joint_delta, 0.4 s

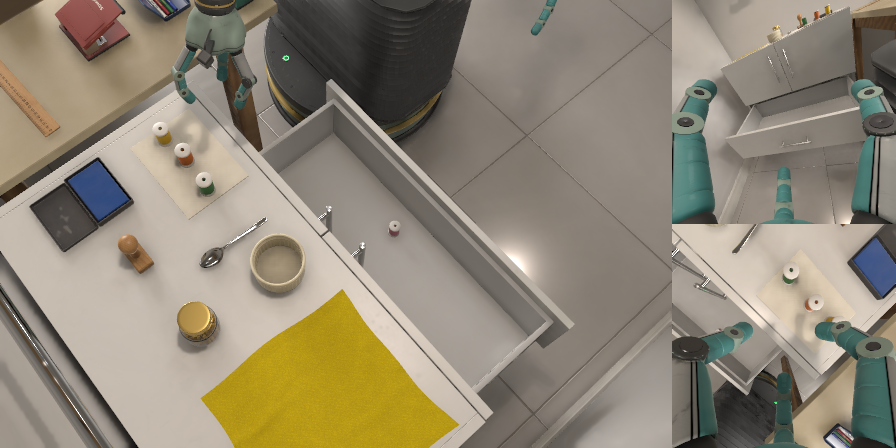R joints 138 0 81 94 -96 -92 90, 306 -598 630, 22 -31 -92, -95 -29 -12, 74, tips 0 -45 146, 39 22 146, -39 23 146. L joints 26 32 -7 122 -97 78 -139, 431 86 439, 16 -98 -7, -98 -17 13, 142, tips 0 82 147, 71 -41 147, -71 -41 147. Torso joints 20. Camera 906 -859 1590, -28 25 -93, 65 76 0

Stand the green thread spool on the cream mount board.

done
